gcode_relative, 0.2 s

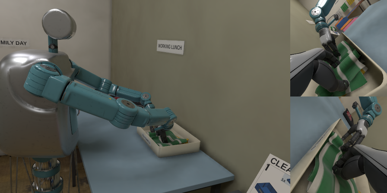R 598 10 24, 25 5 -97, 2 100 6, 0, tips 14 46 123, 21 51 125, 5 48 124. L 574 136 29, 11 -24 -97, -23 94 -26, 51, tips 15 -20 124, 21 -87 125, 4 -85 125. Base. Camera 223 -1057 551, 22 94 -24, 97 -22 5

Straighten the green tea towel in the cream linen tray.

T1 G91 G1 X0.0 Y0.0 Z0.0 A0.0 B0.0 C0.0 S0.1
T2 G91 G1 X-0.1 Y4.0 Z-0.5 A0.0 B0.0 C0.0 S54.9
